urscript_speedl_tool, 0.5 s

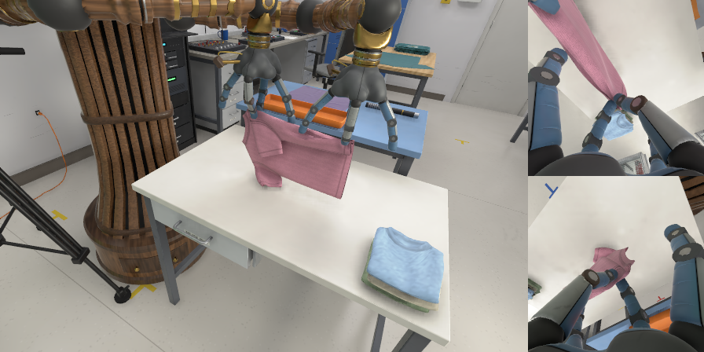R -7 302 775, 0 100 0, 40 0 92, 0, tips 0 -9 180, 115 0 177, 0 11 179, -115 0 177. L 235 302 638, 0 100 0, 31 0 95, 0, tips 0 7 180, 115 0 177, 0 -11 180, -115 0 177. Base. Camera 1231, 4 57 82, 100 -6 0

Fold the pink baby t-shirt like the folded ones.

speedl(in_tool([-0.006, 0.055, 0.051, 0.00, 0.00, 0.00]), a=5) # right
rq_move(255) # right
set_thumb([0.000, 0.000, 0.000]) # right
set_index([0.000, 0.000, 0.000]) # right
set_middle([0.000, 0.000, 0.000]) # right
set_ring([0.000, 0.000, 0.000]) # right
speedl(in_tool([-0.012, 0.054, 0.053, 0.00, 0.00, 0.00]), a=5) # left
rq_move(255) # left
set_thumb([0.000, 0.000, 0.000]) # left
set_index([0.000, 0.000, 0.000]) # left
set_middle([0.000, 0.000, 0.000]) # left
set_ring([0.000, 0.000, 0.000]) # left
set_base([0.000, 0.000, 0.000])
